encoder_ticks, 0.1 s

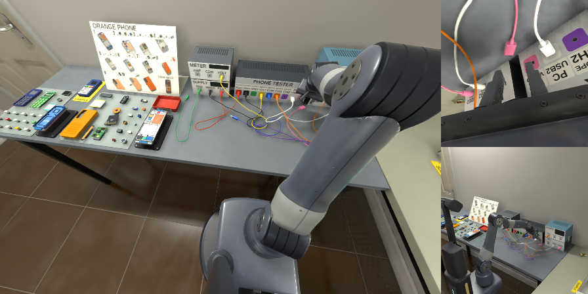R joints 14 30 81 -13 36 21, 620 -167 893, 50 -26 -83, 45 89 0, 36. Torso joints 343. Base. Camera 10 162 1355, 53 7 -84, 13 -99 0
2205,2394,2966,1905,2458,2289,36,343,0,0,2048

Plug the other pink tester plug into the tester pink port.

2202,2396,2971,1892,2449,2307,36,343,0,0,2048
